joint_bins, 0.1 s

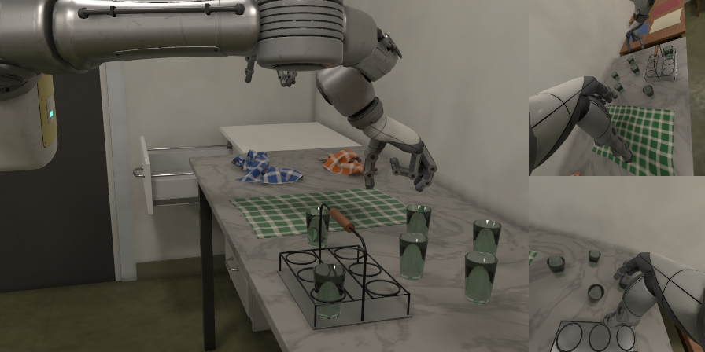R joints 84 47 -83 85 -123 61 -88, 738 -102 1016, 8 24 -97, 94 -35 -1, 75, tips 11 6 134, 26 97 136, 7 97 136, -11 43 71. L joints 47 78 -26 107 100 -73 -13, 620 374 1163, 0 0 -100, -63 78 0, 104, tips 9 10 133, 25 -112 135, 6 -113 135, -11 -113 131. Torso joints 788. Base. Camera 216 -1063 1319, 26 93 -26, 96 -27 0

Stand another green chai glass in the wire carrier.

125 122 129 113 135 117 109 191 128 128 128 128 128 128 128 128 128 128 128 128 128 128 128 128 128 128 128 255 128 128 128 128 128 128 128 128 128 128 128 128 128 128 128 128
